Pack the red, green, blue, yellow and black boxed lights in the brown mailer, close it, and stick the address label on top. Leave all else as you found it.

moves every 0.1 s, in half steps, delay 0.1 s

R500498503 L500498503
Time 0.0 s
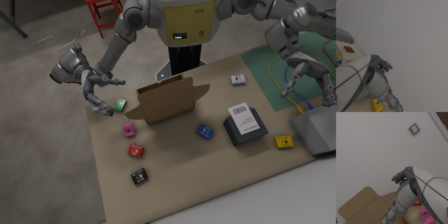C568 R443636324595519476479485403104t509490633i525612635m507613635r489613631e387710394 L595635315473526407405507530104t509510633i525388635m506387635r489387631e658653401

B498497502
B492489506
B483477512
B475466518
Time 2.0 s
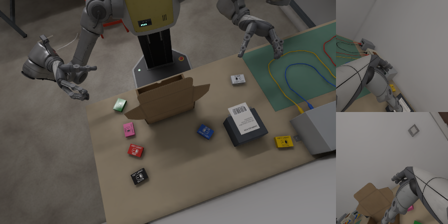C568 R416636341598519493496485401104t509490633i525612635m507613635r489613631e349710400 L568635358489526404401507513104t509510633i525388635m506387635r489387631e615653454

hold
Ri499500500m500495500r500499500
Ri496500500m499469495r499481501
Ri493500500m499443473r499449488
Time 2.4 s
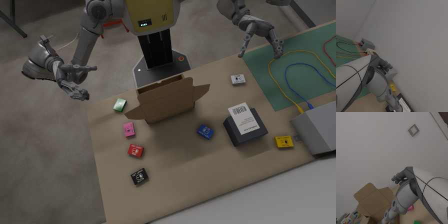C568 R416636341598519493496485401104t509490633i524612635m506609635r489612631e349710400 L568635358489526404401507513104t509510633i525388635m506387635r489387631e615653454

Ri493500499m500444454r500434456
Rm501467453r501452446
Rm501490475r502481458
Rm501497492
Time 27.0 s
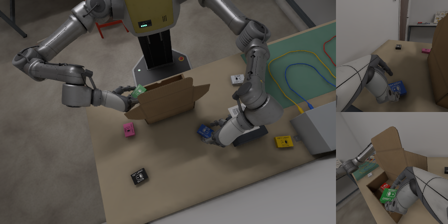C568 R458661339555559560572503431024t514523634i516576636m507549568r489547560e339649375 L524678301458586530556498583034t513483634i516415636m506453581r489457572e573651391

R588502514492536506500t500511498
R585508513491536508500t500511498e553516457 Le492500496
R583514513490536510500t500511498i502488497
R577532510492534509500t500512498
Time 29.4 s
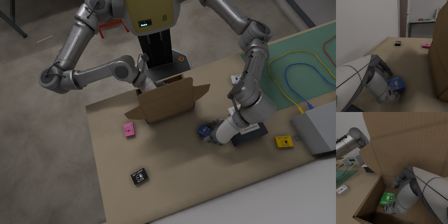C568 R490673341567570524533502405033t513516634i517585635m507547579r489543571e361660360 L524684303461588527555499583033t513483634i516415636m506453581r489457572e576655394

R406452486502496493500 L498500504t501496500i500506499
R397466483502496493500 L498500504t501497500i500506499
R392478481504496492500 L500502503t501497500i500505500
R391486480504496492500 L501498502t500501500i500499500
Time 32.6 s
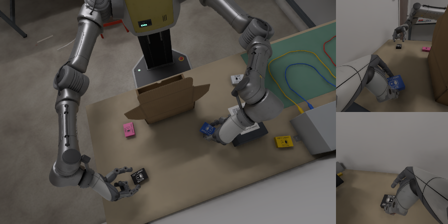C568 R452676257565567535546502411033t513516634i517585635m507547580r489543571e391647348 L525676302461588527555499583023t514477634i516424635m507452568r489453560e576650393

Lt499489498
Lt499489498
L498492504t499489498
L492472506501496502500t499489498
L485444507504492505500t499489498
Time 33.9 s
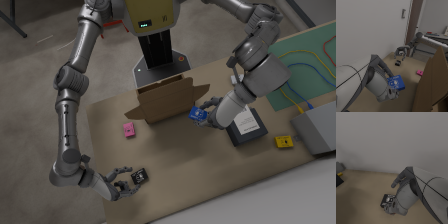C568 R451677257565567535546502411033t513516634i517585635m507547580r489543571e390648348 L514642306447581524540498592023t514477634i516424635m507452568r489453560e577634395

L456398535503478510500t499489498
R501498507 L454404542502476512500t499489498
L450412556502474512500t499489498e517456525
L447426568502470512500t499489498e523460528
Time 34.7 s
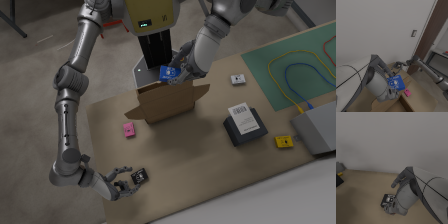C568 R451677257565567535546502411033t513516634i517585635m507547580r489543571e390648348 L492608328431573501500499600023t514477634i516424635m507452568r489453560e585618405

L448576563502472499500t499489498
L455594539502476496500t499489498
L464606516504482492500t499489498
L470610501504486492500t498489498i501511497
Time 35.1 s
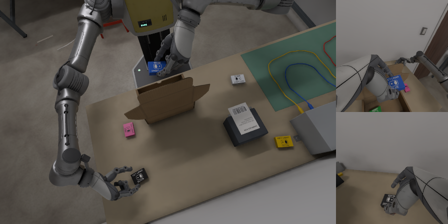C568 R451676257565567535546502411033t513516634i517585635m507547580r489543571e390648348 L481622340434574486479499598023t514477634i516424635m507452568r489453560e586619405

L477610490504490492500t498489498e479552468
L482610487502492493500t498489498e479558471
L483610485502492493500t499489498e477560472
L482612487502494493500t499489498i502511498
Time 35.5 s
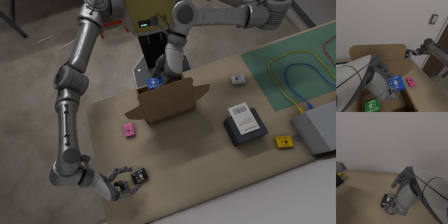C568 R451677257565567535546502411033t513516634i517585635m507547580r489543571e390648348 L476645339439578482470498595023t514477634i516424635m507452568r489453560e581629399

L483610488502494493500t498489498
L485604491t498489498
L488586494500498497500t498489498
L492568496t498489498e488550494
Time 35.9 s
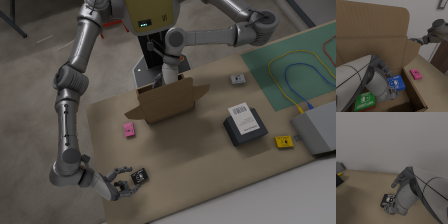C568 R451677257565567535546502411033t513516634i517585635m507547580r489543571e390648348 L472668336443580481467498594023t514477634i517424635m507452568r489453560e577643394

L493552498500498500500t498489498e493536498
L494542499500498500500t499493499i501507499
L496540501t500498500i500502500
L497530500t500501500i500499500
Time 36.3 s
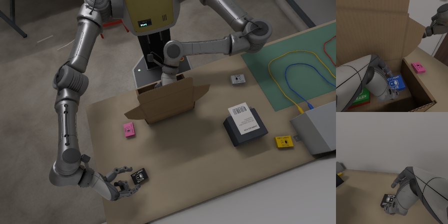C568 R451677257565567535546502411033t513516634i517585635m507547580r489543571e390648348 L471680335444581481466498594023t514477634i517424635m507452568r489453560e575652393

L500518500
Lt500501500i500499500
Lt500501500i500499500
Lt499504500i500496500
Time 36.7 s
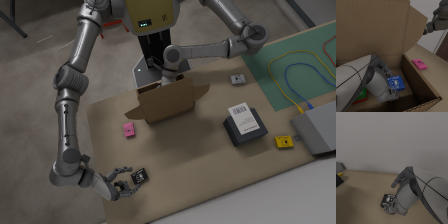C568 R451677257565567535546502411033t513516634i517585635m507547580r489543571e390648348 L470685334444581481466498594026t514479634i517422635m507452568r489453560e574655393

Lt499505500i500494500m500501505r500502504
Lt499504500m500501506r500503507
Li499497500m500499508r500503507
L500494503m500500507r500501506
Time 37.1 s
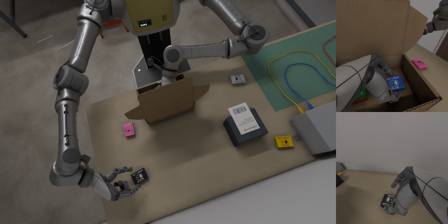C568 R451677257565567535546502411033t513516634i517585635m507547580r489543571e390648348 L470685334444581481466498594033t513484634i517416635m507453572r489456565e574655393

L504482505i499499500m500500506r500500504
L508466507m500501504r500500503
L515452509e515466506
L523442512498502501500t500499500e527456514
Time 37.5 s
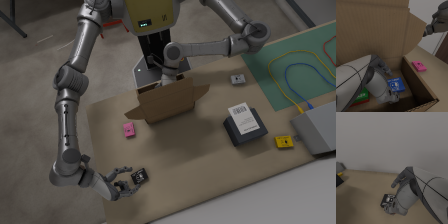C568 R451677257565567535546502411033t513516634i517585635m507547580r489543571e390648348 L471682335444581481466498594034t513484634i516415635m507453579r489456570e575653393

L539428523500506503500
L559420532499508506500
L575422542499510506500
L586434549498512507500
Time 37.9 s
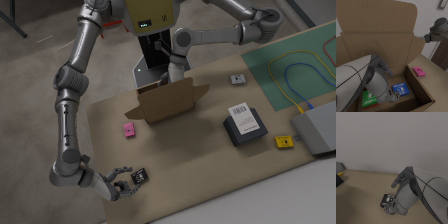C568 R451677257565567535546502411033t513516634i517585635m507547580r489543571e390648348 L480666339441579482469498595033t513483634i516415635m507453580r489457571e583643399

L593446551498514507500e592462608
L597456553499516508500
L603462551499516508500
L606470545499516508500
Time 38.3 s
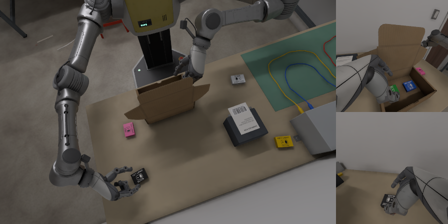C568 R451676257565567535546502411033t513516634i517585635m507547580r489543571e390648348 L499656350436576487479498598033t513483634i516415635m507453580r489457571e601635420

L610474532499514506500
L613478519501514504500
L617480501500512503500
L614486485500510500500
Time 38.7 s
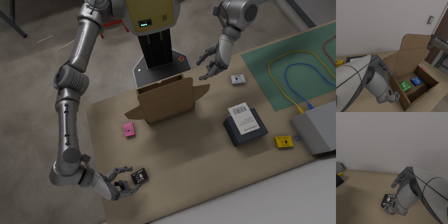C568 R452676257565567535546502411033t513516634i517585635m507547580r489543571e390648348 L521651356432573494489498599033t513483634i516415635m507453580r489457571e612628447

L611492469500508497500
L606498456501508494500
L601502447501506492500
L595504439501504492500
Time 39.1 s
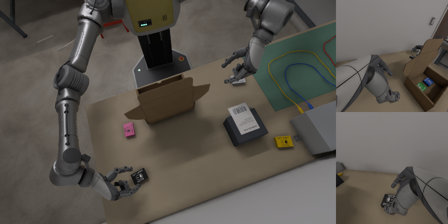C568 R452676257565567535546502411033t513516634i517585635m507547580r489543571e390648348 L541649350432574497494498600033t513483634i516415635m507453580r489457571e614626456

L591508434501502489500e491516448
L588512431500502487500e488514440
L586516431499500483500
L583520428499500480500
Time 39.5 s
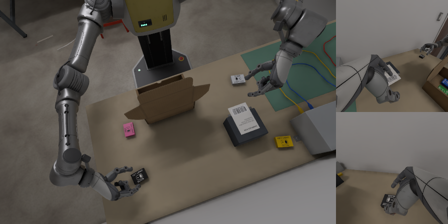C568 R452676257565567535546502411033t513516634i517585635m507547580r489543571e390648348 L564652335438578500497498600033t513483634i516415635m507453580r489457571e612628448

L578524424500498477500
L574530423501498476500
L570534421500496474500
L567536420500494472500
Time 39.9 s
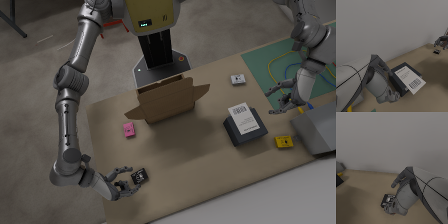C568 R452677257565567535546502411033t513516634i517585635m507547580r489543571e390648348 L581657319449586500496498600033t513483634i516415635m507453580r489457571e608632434

L563540419499494467500e450504412
L560544418501494466500
L557546421499494467500
L552548427500494472500
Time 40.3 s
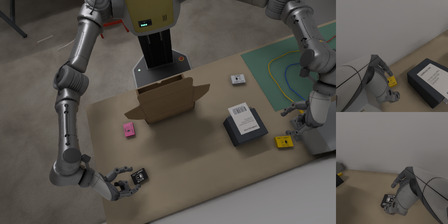C568 R452676257565567535546502411033t513516634i517585635m507547580r489543571e390648348 L595666302467595499493498600033t513483634i516415635m507453580r489457571e599633417

L539546446500496477500
L522540467499498483500
L510522487
L502506499
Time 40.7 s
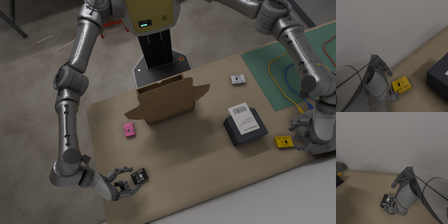C568 R452677257565567535546502411033t513516634i517585635m507547580r489543571e390648348 L603676292479598499491499600033t513483634i516415635m507453580r489456571e587636402

hold
hold
hold
hold
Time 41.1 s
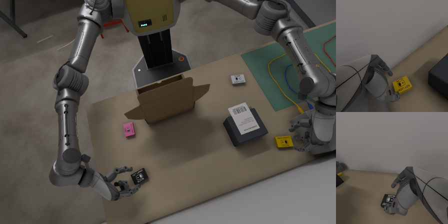C568 R452677257565567535546502411033t513516634i517585635m507547580r489543571e390648348 L603676292481598499490500600033t513483634i516415635m507453580r489457571e586636402

L494498502
L493496503
hold
hold
hold
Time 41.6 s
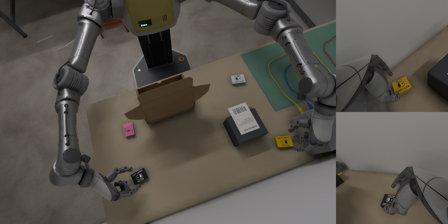C568 R452677257565567535546502411033t513516634i517585635m507547580r489543571e390648348 L603676291481598499490500600033t513483634i516415635m507453580r489457571e586636402

L484516503501500494500
L472534500501500492500
L472542500501500492500
L483536501t500499500i500502500
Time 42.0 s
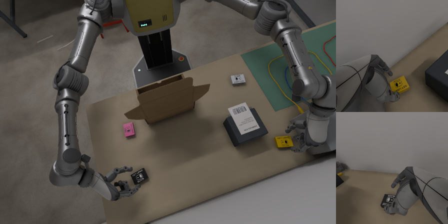C568 R452676257565567535546502411033t513516634i517585635m507547580r489543571e390648348 L600680291484599499490499600033t513483634i516415635m507453580r489457571e588638403

L493524503t500496500i500505500
L498512504
Lt500496500i500505500
L498500504t500497500i500505500
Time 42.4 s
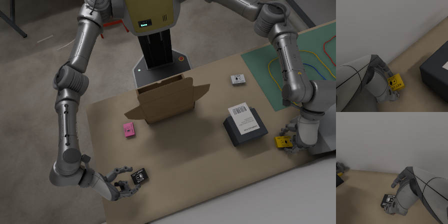C568 R452677257565567535546502411033t513516634i517585635m507547580r489543571e390648348 L598685291486599499490499600028t513481634i516419635m507453580r489457571e589641404

L498500504t500497500i500505500
L500498503t501496500i500505500
L500480503t500499500i500502500e488486492
L501460504t500495499i500505499m500500499
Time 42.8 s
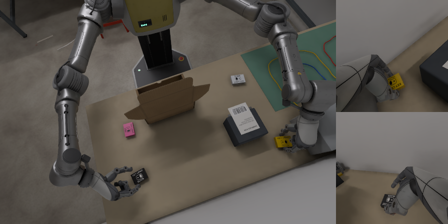C568 R452677257565567535546502411033t513516634i517585635m507547580r489543571e390648348 L598686291486599499490499600024t514478634i516423636m507453580r489457571e589641404

L507448505499500498500t500491498i501510498m500500497r500500497
L511456504t501488498i502512498m500500496
L508472504t501489498r500500497
Lt501488498i501512497m500500497r500500497
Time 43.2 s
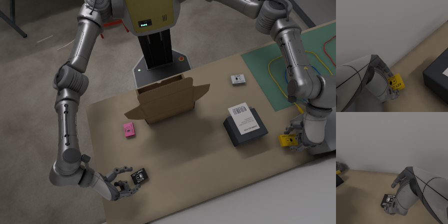C568 R452676257565567535546502411033t513516634i517585635m507547580r489543571e390648348 L599679291486599499490500600023t514477634i516424635m507453578r489456569e588637403

Lt501488498m500500497r500500497
Lt501488498m500500497r500500497
Lt501487498i501511498m500500497r500499497
Lt501487498m500500497r500499497
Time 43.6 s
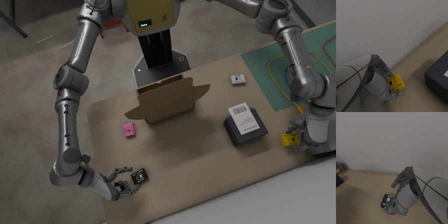C568 R452677257565567535546502411033t513516634i517585635m507547580r489543571e390648348 L600677291486599499490500600023t514478634i516424635m507453574r489456566e588636403

L492492512501498502500t501487498m500500497r500499497
L480482526499496506500t501488498m500500497r500499498
L464468547499492508500t501489498i502513497m500499498r500499498
L449458567497488513500t501489498m500499498r500499499
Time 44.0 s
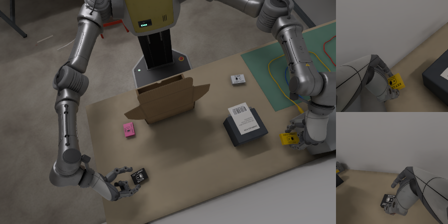C568 R452677257565567535546502411033t513516634i517585635m507547580r489543571e390648348 L599675293485599499489499599022t514477634i516424636m507453570r489455562e590636406

L438452576497488515500t501489498m500499499r500499499e553480573
L433450580498488517500t500488498m500499499e545476572
L430450579499488518500t500488498i501512498e536474566
L428452579499488518500t500488498
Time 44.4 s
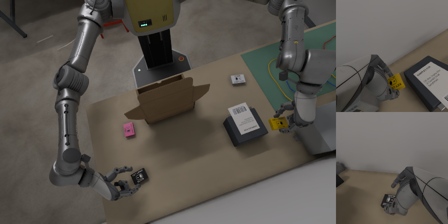C568 R452676257565567535546502411033t513516634i517585635m507547580r489543571e390648348 L587666307477597495480500598023t514477634i516424635m507452568r489454560e602631423

L428454579498488517500t500488498
L426454577497490515500t501488498
L423456577497490515500t501488498i502512497
L419458575498492514500t501488498
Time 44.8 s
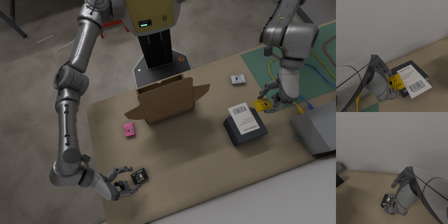C568 R452676257565567535546502411033t513516634i517585635m507547580r489543571e390648348 L572657322467594490472500596023t514477634i516424636m507451567r489454560e608627437

L417462572500492513500t501488498
L414464572499494511500t500488498
L409470568498496510500t500488498
L406474565499498508500t500488498e498480507
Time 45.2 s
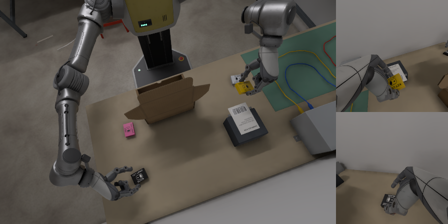C568 R452677257565567535546502411033t513516634i517585635m507547580r489543571e390648348 L556650337460591486466499594023t514477634i517424635m507451567r489454560e611623445

L403484558499502506500t500488498
L395492551t500488498
L390500542501506502500t500488498
L387504532502506499500t501488498
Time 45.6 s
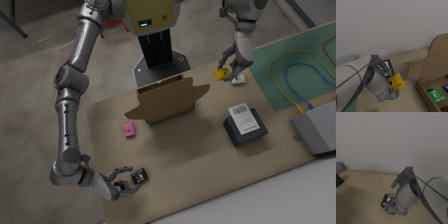C568 R452676258565567535546502411033t513516634i517585635m507547580r489543571e390648348 L539646348457589484465500594023t514477634i517424635m507451567r489454560e610620445

L387510519503506497500t501487498
L385516508503504495500t501487498
L390522494504502492500t501488498e437498387
L390526481504500492500t501488498e424498384
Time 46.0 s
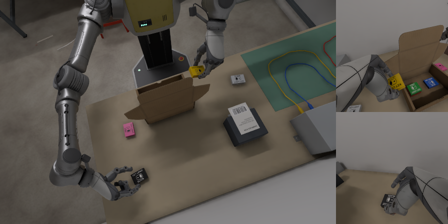C568 R452676257565567535546502411033t513516634i517585635m507547580r489543571e390648348 L513649353458590487468499595023t514477634i517424635m507451567r489454560e603620428

L394530467502498490500t501488498e413500385
L401536457502496490500t501488498
L407542452504496489500t501487498
L413550452504496489500t501487498
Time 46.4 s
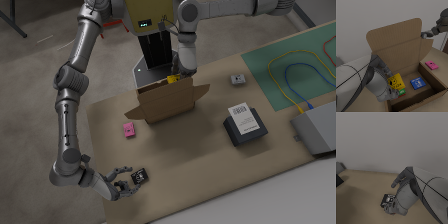C568 R451677257565567535546502411033t513516634i517585635m507547580r489543571e390648348 L494654348464593489467499595023t514477634i517424635m507451567r489454560e586620405

L420558454502496490500t501488498
L430570461501496492500t501488498
L445572470t501488498e438536458
L465564482499498498500t501487498e460536473
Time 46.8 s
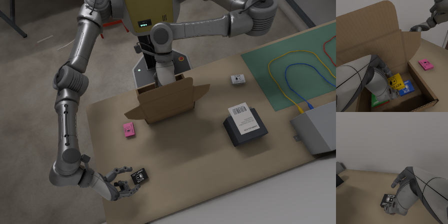C568 R451677257565567535546502411033t513516634i517585635m507547580r489543571e390648348 L475668337472596491464498593023t514477634i517424635m507451567r489454560e566624389

L481550489499498498500t500494499i500506499
L491542495t500501500i500501500
L496528498i500499500
L498514501
